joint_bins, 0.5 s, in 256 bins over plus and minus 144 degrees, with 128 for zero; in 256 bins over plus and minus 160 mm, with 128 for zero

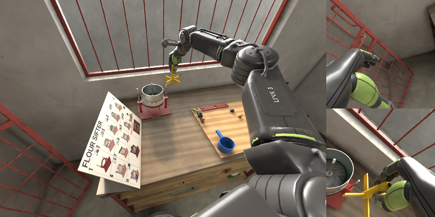R joints 110 38 -111 48 98 -58 16, 689 -375 334, 0 1 -100, 99 -11 0, 11, tips 14 32 124, 24 59 125, 6 58 125, -10 43 56, -22 42 51. L joints 83 77 -38 125 83 -106 51, 376 345 415, 1 0 -100, -98 -17 -1, 96, tips 15 12 123, 21 -106 124, 4 -106 125, -13 -107 122, -28 -104 102. Torso joints 465. Base. Head -25 42. Camera 99 -35 641, 67 -31 -67, -42 -91 0

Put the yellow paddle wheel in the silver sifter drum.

128 128 128 128 128 128 128 0 128 128 128 128 128 128 128 128 128 128 128 128 128 128 128 128 128 128 128 128 128 128 255 128 128 128 128 128 128 128 128 128 128 128 128 128 128 128 128 129 105 138 128 128
